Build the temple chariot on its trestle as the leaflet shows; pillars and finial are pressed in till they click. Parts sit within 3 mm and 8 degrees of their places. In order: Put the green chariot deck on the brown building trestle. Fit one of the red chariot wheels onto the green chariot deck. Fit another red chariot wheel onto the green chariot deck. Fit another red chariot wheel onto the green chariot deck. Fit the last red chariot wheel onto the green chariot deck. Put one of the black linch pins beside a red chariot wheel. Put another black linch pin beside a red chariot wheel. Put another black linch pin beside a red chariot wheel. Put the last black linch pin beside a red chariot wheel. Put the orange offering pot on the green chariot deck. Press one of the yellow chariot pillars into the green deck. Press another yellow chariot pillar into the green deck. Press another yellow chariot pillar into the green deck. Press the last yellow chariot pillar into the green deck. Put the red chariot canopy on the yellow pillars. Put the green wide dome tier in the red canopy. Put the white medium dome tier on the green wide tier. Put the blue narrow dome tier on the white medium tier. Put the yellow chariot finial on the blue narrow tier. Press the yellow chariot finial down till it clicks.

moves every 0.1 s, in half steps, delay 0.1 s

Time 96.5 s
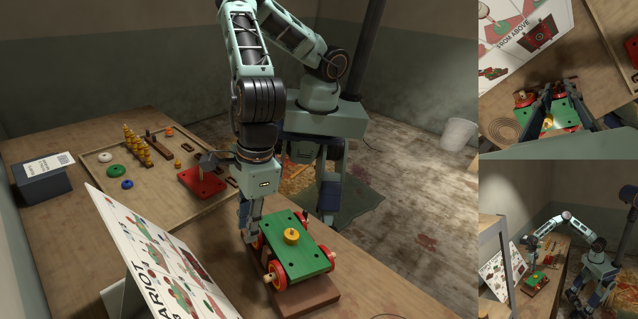C534 R515609350500600500463500593029e505509433

hold
R500490500
R502472501
R491458516
R471454544
R453466571500498500500
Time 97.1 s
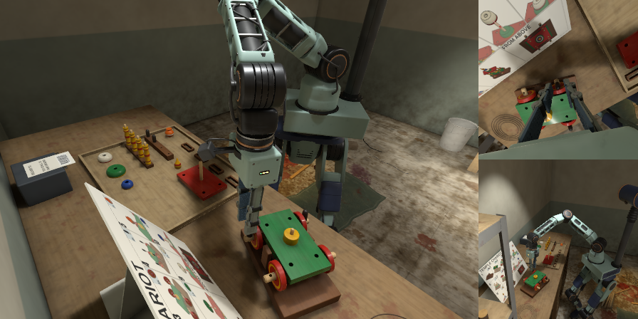C534 R512601354500600500463500593029e505504439

R442484586500492500500
R440502589502488501500
R437508590502488501500
R439510591503490499500
R436510592503492499500
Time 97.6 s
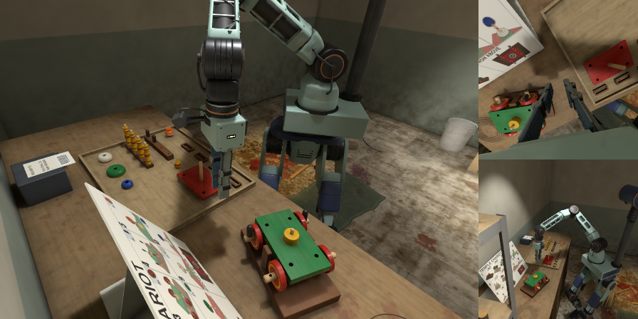C534 R496601377500600500455500589029e501500461

R438510593502492501500
R439508591502492501500e495506579
R439508591502492501500
R437510590502492501500
R436510592502492501500
